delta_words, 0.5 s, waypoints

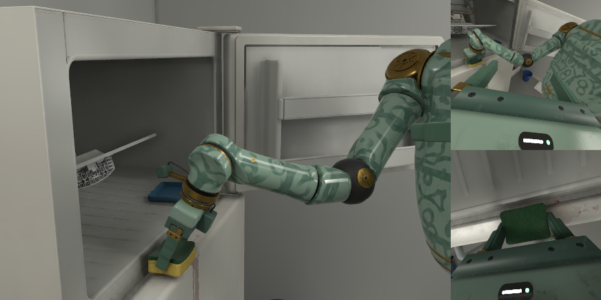R -104 373 773, -40 91 13, 27 -2 96, 81. L 285 88 510, -21 19 96, 97 -4 23, 110. Camera 365, 0 22 98, 100 0 0

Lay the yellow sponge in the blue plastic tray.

R right 3 down 3 away 31 tipaway 0 close 1 L right 0
